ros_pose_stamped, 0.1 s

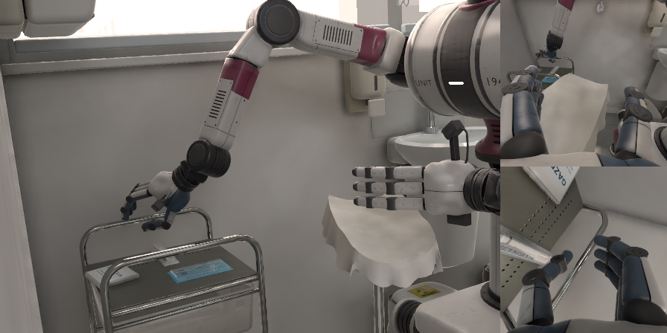R 762 -441 783, 56 -59 -58, 59 -20 78, 33, tips 0 -26 145, 23 24 146, 0 24 146, -23 24 146. L 446 70 899, 9 -99 -7, -99 -8 -6, 126, tips 0 76 145, 23 -74 147, 0 -74 147, -23 -74 147. Camera 998 716 1092, -41 -90 -18, -90 42 -8
right_pose: {position: {x: 0.7620, y: -0.4408, z: 0.7830}, orientation: {x: 0.768, y: 0.447, z: 0.107, w: 0.446}}
right_gripper: {position: 0.0326}
right_thumb: {thumb_x: 0.0000, thumb_y: -0.0262, thumb_z: 0.1449}
right_index: {index_x: 0.0230, index_y: 0.0242, index_z: 0.1464}
right_middle: {middle_x: 0.0000, middle_y: 0.0241, middle_z: 0.1464}
right_ring: {ring_x: -0.0230, ring_y: 0.0241, ring_z: 0.1464}
left_pose: {position: {x: 0.4463, y: 0.0702, z: 0.8991}, orientation: {x: 0.526, y: -0.510, z: 0.514, w: 0.445}}
left_gripper: {position: 0.1261}
left_thumb: {thumb_x: 0.0000, thumb_y: 0.0757, thumb_z: 0.1449}
left_index: {index_x: 0.0230, index_y: -0.0741, index_z: 0.1465}
left_middle: {middle_x: 0.0000, middle_y: -0.0741, middle_z: 0.1465}
left_ring: {ring_x: -0.0230, ring_y: -0.0741, ring_z: 0.1465}

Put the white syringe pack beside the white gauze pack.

right_pose: {position: {x: 0.7565, y: -0.4588, z: 0.7873}, orientation: {x: 0.852, y: 0.218, z: 0.133, w: 0.456}}
right_gripper: {position: 0.0330}
right_thumb: {thumb_x: 0.0000, thumb_y: -0.0261, thumb_z: 0.1446}
right_index: {index_x: 0.0230, index_y: 0.0245, index_z: 0.1465}
right_middle: {middle_x: 0.0000, middle_y: 0.0245, middle_z: 0.1465}
right_ring: {ring_x: -0.0230, ring_y: 0.0245, ring_z: 0.1465}
left_pose: {position: {x: 0.4460, y: 0.0703, z: 0.8991}, orientation: {x: 0.526, y: -0.510, z: 0.515, w: 0.446}}
